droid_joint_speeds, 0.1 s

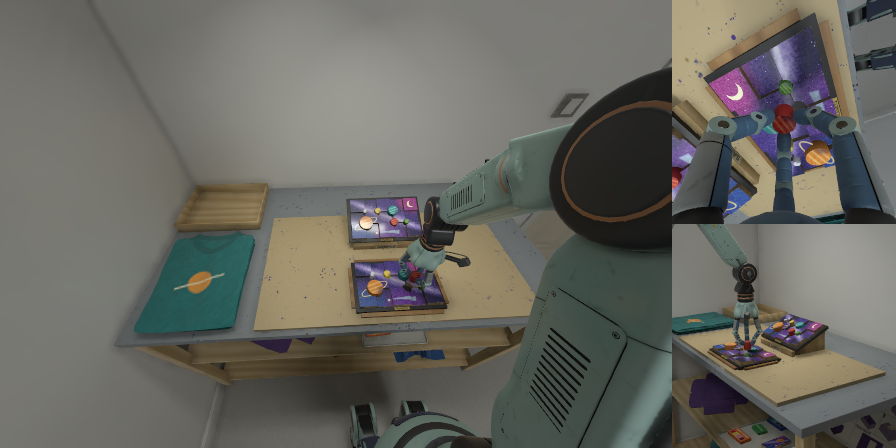R joints 7 15 123 1 34 -132, 378 -50 89, 0 0 -100, -56 83 -1, 24, tips 0 -21 146, 18 10 146, -16 10 147. Torso joints 270. Base. Camera 52 206 678, 68 -4 -74, -6 -100 0

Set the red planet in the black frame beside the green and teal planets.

[-0.08, -0.12, 0.21, 0.02, -0.13, -0.40, 0.93, 0.000, 0.000, 0.000, 0.000, 0.000, 0.000, 0.000, 0.000, 0.000, 0.000, 0.000, 0.000, 0.00]
